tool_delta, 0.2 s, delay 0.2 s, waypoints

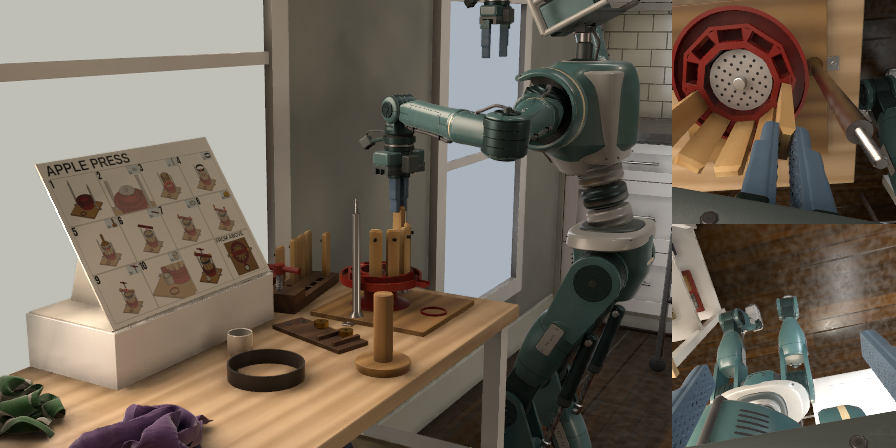R 417 78 2463, 0 100 0, 52 0 86, 110. L 133 386 1947, 0 100 -1, 76 0 65, 10. Base. Camera 601, 0 21 98, 100 0 0

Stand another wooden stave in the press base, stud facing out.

R500500500 L493501515500500500497 B500500500
